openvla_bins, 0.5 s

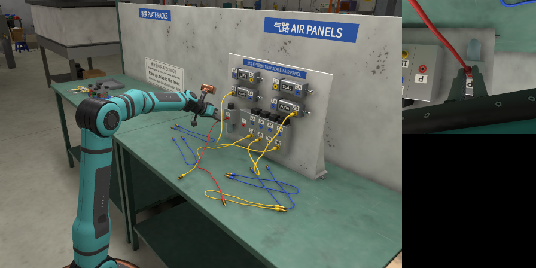R 99 -79 1637, 74 36 57, -59 -6 80, 12. Base. Camera 1597, 0 -91 -41

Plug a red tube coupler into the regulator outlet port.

136 126 135 128 128 127 0 128 128 128
